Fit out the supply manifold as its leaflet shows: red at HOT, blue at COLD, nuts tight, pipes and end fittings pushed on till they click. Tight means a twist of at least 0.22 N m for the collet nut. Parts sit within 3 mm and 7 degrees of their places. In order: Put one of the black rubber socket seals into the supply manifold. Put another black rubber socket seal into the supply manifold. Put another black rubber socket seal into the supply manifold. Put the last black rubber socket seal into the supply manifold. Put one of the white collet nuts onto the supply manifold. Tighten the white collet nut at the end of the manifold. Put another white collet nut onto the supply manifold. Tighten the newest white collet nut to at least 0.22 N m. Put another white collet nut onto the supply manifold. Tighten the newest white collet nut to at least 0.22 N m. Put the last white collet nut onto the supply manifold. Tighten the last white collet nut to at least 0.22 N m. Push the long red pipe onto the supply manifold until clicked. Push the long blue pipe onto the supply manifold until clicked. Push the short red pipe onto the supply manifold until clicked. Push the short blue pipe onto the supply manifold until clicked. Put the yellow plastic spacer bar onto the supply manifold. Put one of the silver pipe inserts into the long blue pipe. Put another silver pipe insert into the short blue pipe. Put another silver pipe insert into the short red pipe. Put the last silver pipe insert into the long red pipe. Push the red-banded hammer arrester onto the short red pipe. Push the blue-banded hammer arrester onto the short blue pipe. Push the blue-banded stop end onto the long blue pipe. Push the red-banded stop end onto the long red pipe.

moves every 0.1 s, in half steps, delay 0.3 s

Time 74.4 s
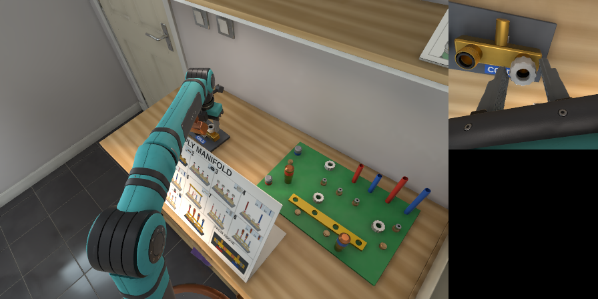C551 R464694426500600500592500461034

hold
R499498498500544500500
R501498497500590500500
R501498497500626500500
R500498497500632500500
R500498497500632500500
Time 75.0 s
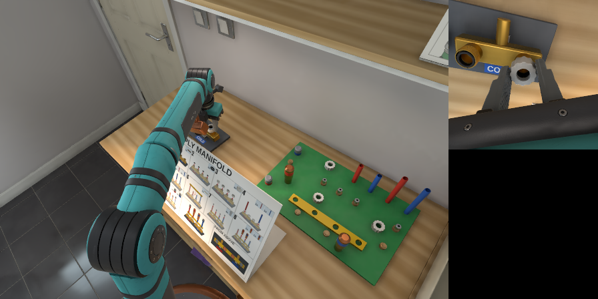C551 R464694426500600500586500450033

R499498497500632500500
R501498498500632500500
R500498498500632500500
R500498498500632500500
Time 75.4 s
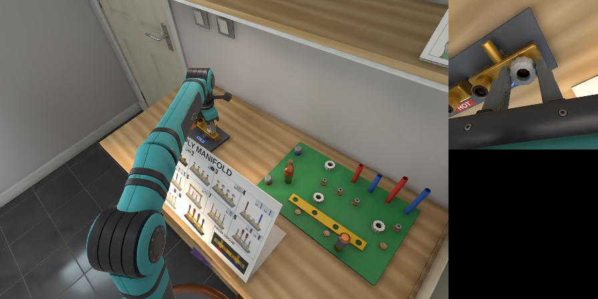C551 R464694426500600500533500406033

R499498498500632500500
R499498498500632500500
R500498497500632500500
R500498497502632501500
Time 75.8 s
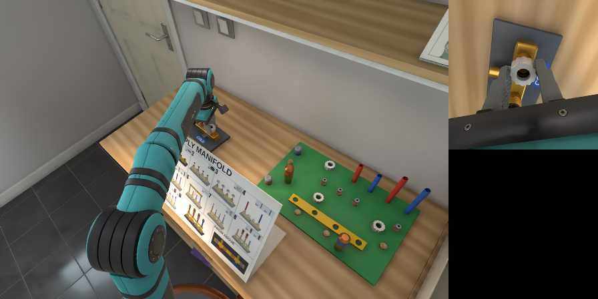C551 R464695426500600500454500411033

R499498497502632501500
R501498498502632501500
R500498498500632500500
R500498498500632500500
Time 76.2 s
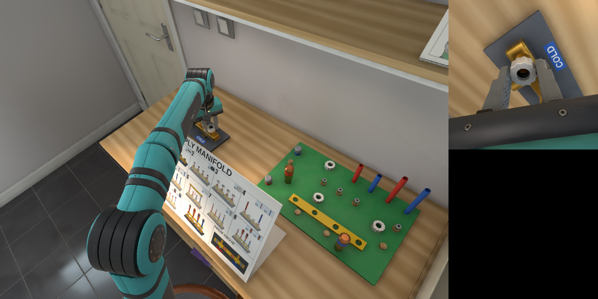C551 R464695426500600500404500473033

R499498498500632500500
R499498498500632500500
R500498497500632500500
R500498497500632500500
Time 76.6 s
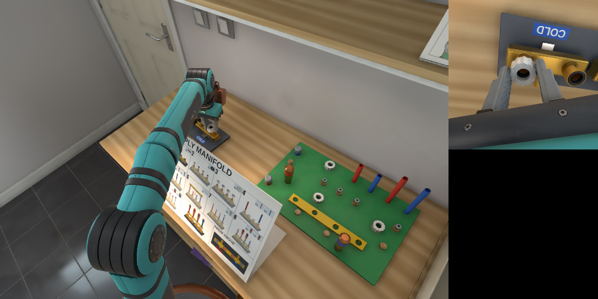C551 R464695426500600500414500551033

R501498498500632500500
R500498498500632500500
R500498498500632500500
R500498498500632500500
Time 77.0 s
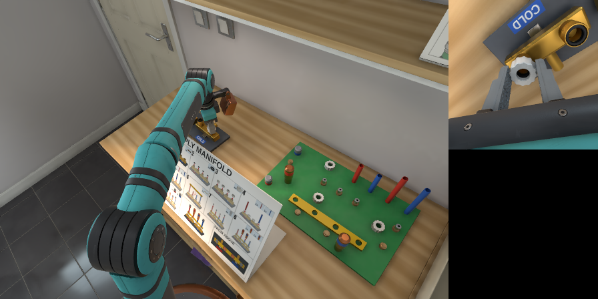C551 R464695426500600500478500598033

R499498498500632500500
R501498497500632500500
R500498497500632500500
R501498498500610500500
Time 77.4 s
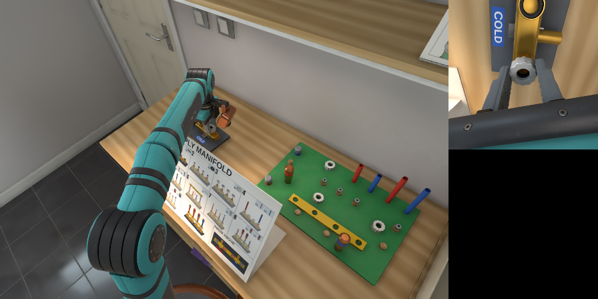C551 R464695426500600500564500577033

R501498498500568500500
R500498498500528500510
hold
hold
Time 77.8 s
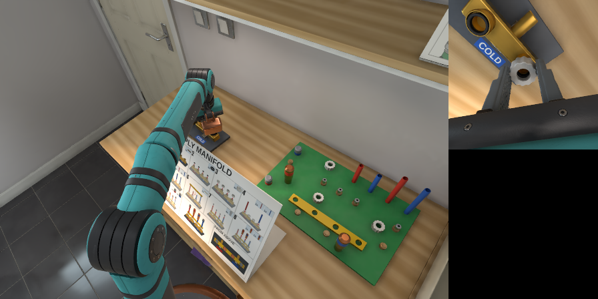C551 R464695426500600500598500518033

hold
R498496496500478500500
R500496496500436500500
R500496496500396500500
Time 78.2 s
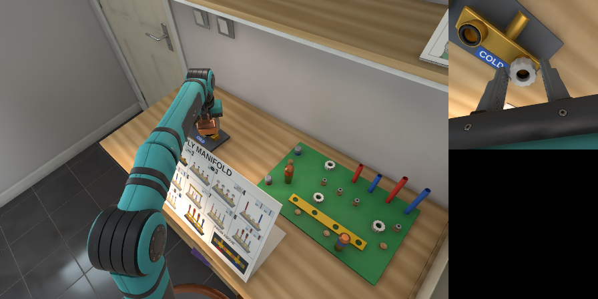C551 R464695427500600500600500506043

R500496498500374500500
R499498497501370498500
R498498499501368498500
R500498497501368499500
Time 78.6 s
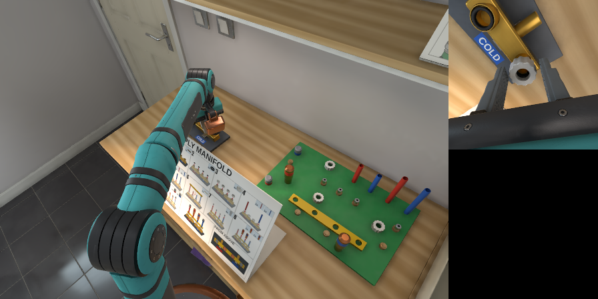C551 R464695426500600500589500545043

R501496497500368500500
R501496497500368500500
R499496496500368500500
R500496498500368500500
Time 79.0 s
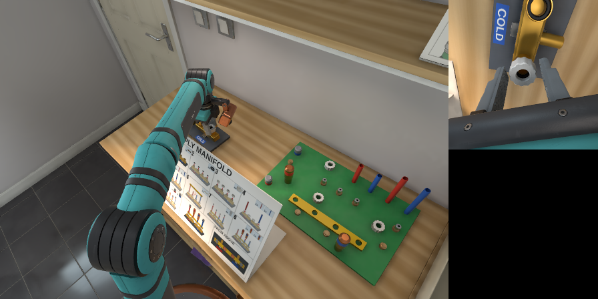C551 R464695426500600500528500596043

R498496498500368500500
R499498497500368500500
R500498497502368501500
R500498497501368501500
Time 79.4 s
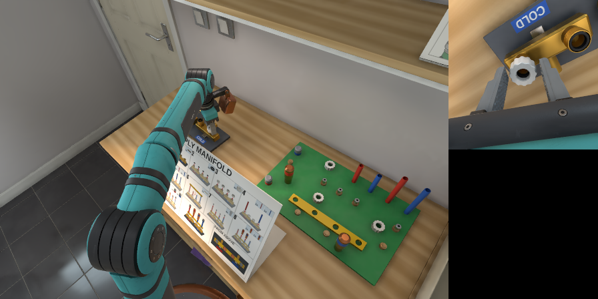C551 R464695426500600500449501586043

R501496497501368502500
R501496496500368500500
R500496496500368500500
R500496498500368500500
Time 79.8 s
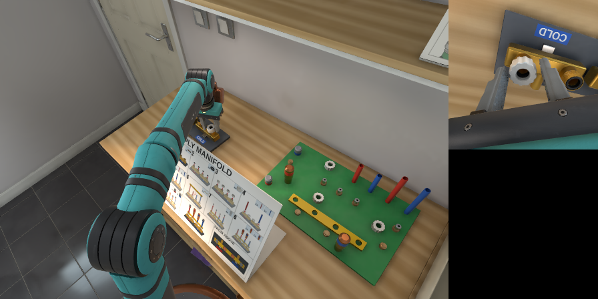C551 R464695426500600500402500522043

R501498498500370500500
R501498498500370500500
R500496497500368500500
R500496497500368500500
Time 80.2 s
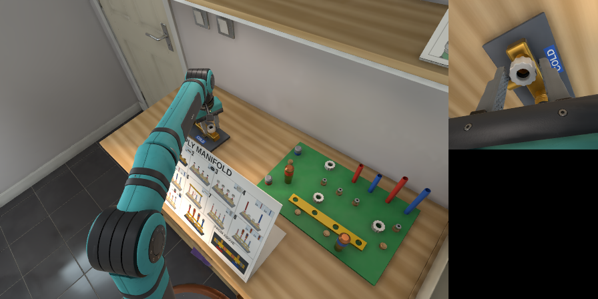C551 R464695426500600500417500444043

R499496498500368500500
R499498498500368500500
R500496498500368500500
R501498496500368500500
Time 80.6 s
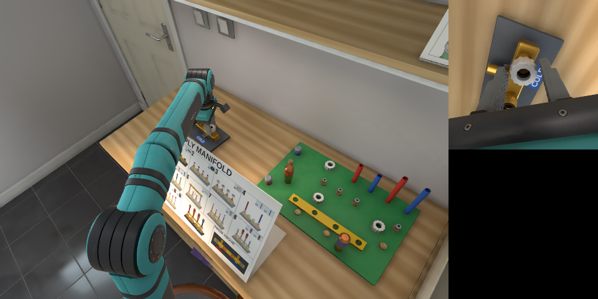C551 R464695426500600500494500400043

R499496496498368499500
R499498497498372499497
R499496499500406500500
R499498498500450500484
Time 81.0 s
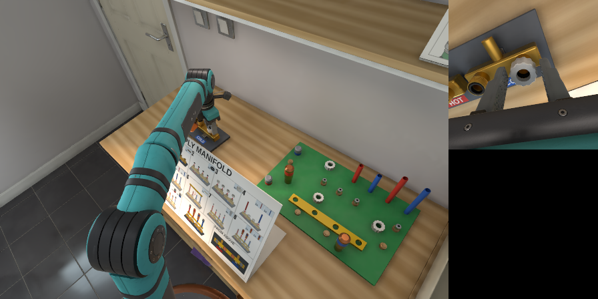C551 R464695426500600501561501420043

R501496497500484500500
hold
hold
hold
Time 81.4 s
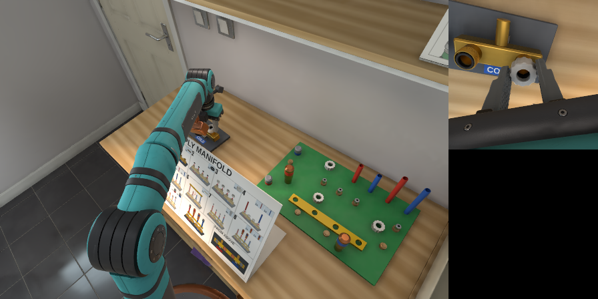C551 R464695426500600500592500461033

R499496498500546500500
R501496497500592500500
R501496497500626500500
R500496497500630500500
R500496497500630500500
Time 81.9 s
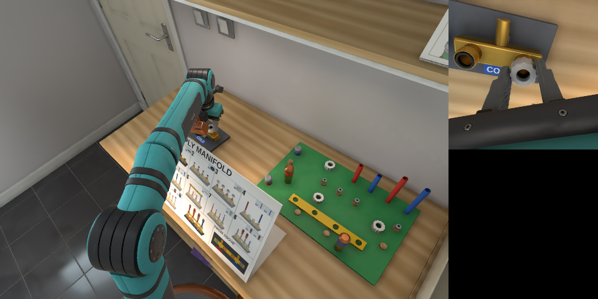C551 R464695426500600500590500457033

R499496497500632500500
R499496496500632500500
R501498496500632500500
R500498496500632500500
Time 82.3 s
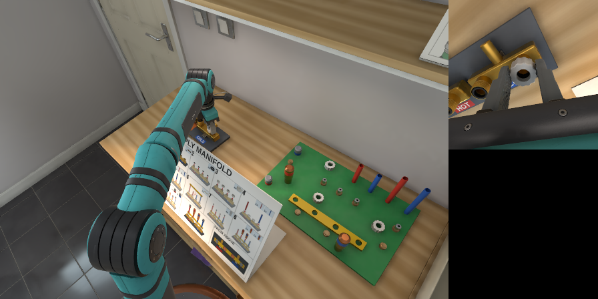C551 R464695426500600500534500406033

R499498496500632500500
R499498498500632500500
R500498497500632500500
R500498497500632500500
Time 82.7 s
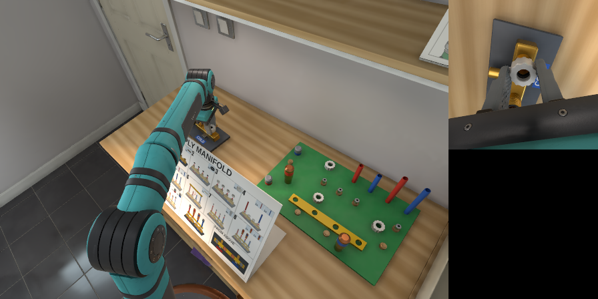C551 R464695426500600500454500411033

R499498497500632500500
R499498498500632500500
R498498498500632500500
R500498498500632500500
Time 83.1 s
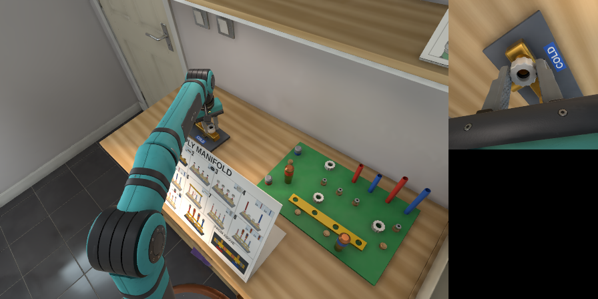C551 R464695426500600500404500472033

R499498498500632500500
R499498498500632500500
R500498497500632500500
R500498497500632500500
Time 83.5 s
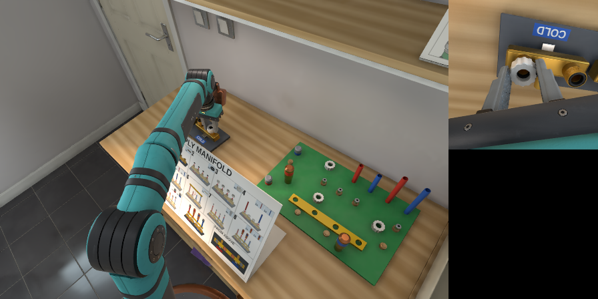C551 R464695426500600500414500551033

R501498498500632500500
R500498498500632500500
R500498498500632500500
R500498498500632500500
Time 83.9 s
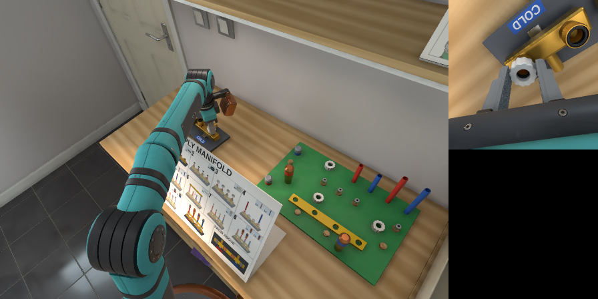C551 R463695426500600500488500599033

R501498497500632500500
R501498497500632500500
R500498497500632500500
R501498498500612500500
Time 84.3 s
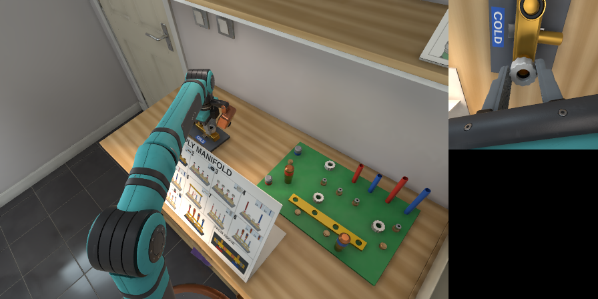C551 R463696426500600500556500583033

R501498498500570500500
R500498498500528500510
hold
hold
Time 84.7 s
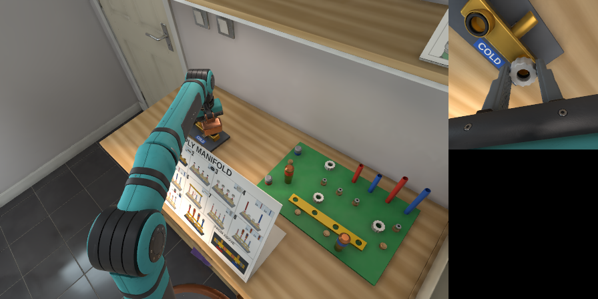C551 R464696426500600500599500512033

hold
R500496496502478500500
R500496496502436500500
R500496496500394500500
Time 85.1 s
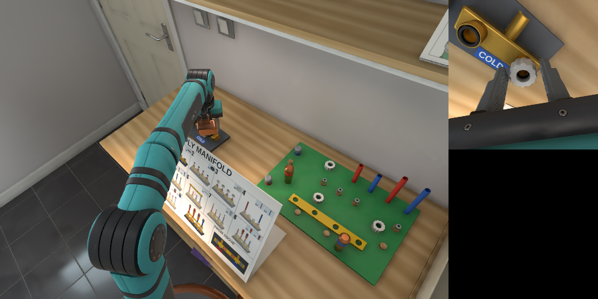C551 R464696427500600500600500506043

R498496498500370500500
R499498497500364500500
R499496497500364500500
R500496497501366499500
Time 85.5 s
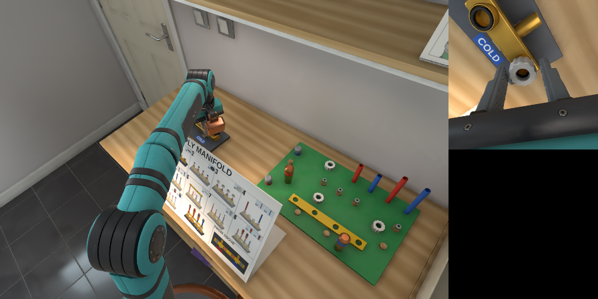C551 R464696426500600500583500555043

R499496498502366499500
R499498498502366499500
R499496496500364500500
R500498496500364500500
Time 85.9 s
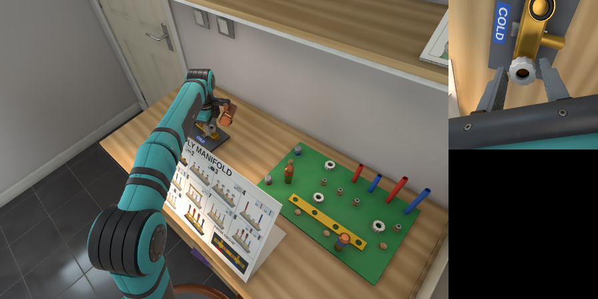C551 R464696426500600500525500597043

R501496496500364500500
R499498497500366500500
R500496497500366500500
R499496498500366500500
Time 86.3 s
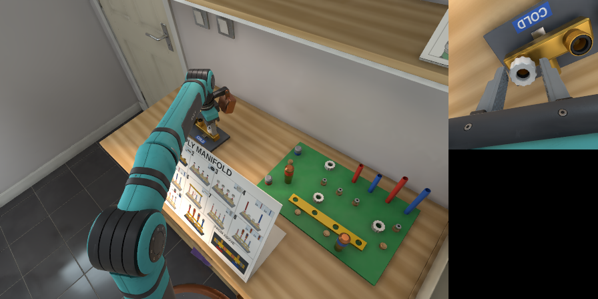C551 R464696426500600500445500583043

R501496497503364501500
R501496498502364501500
R500498496500364500500
R500498498500366500500
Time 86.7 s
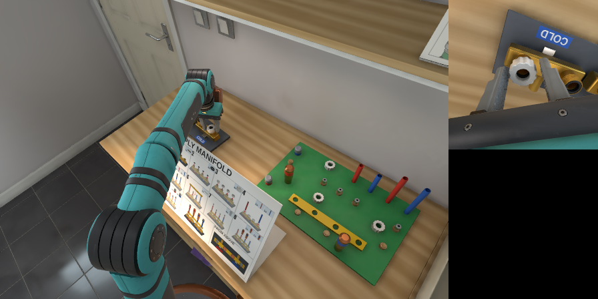C551 R464696426500600499401501516043

R499498497500366500500
R501496498500366500500
R500496497500364500500
R499496498500364500500
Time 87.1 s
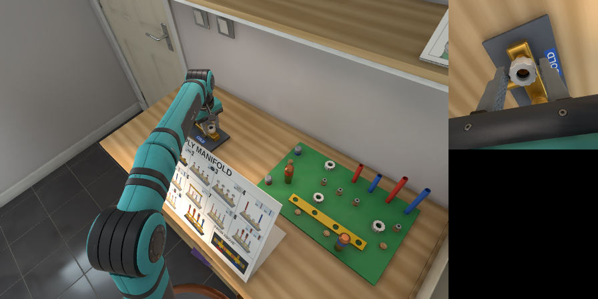C551 R464696426500600500422500437043

R499498498500382500497
R499496496500426500497
R500496496500468500484
hold
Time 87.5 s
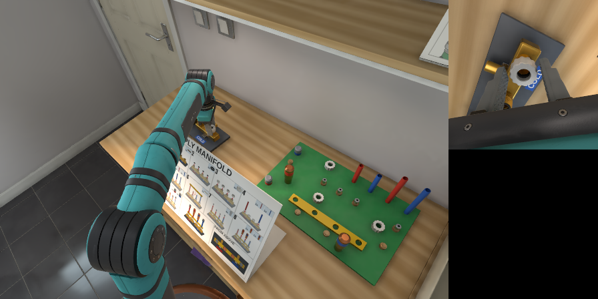C551 R464696426500600500495500400042

hold
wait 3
R500496498500544500500
R500496498500590500500
R500498498500624500500
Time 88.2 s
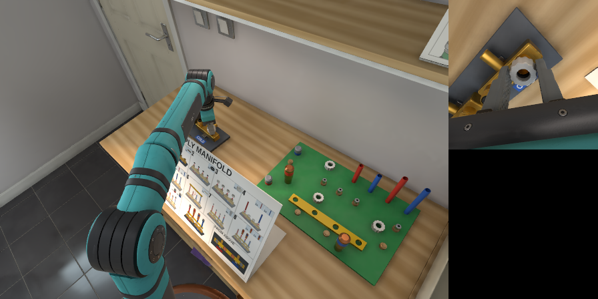C551 R464696426500600500517500402033

R500498498500630500500
R499496498500630500500
R499496498500630500500
R500496497500630500500
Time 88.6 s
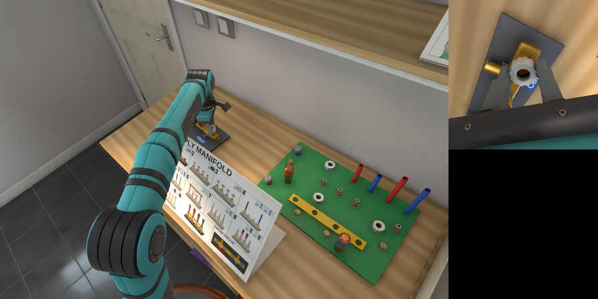C551 R464696426500600500475500403033

R500496497500632500500
R499496497500632500500
R501496498502632501500
R500496498502632500500
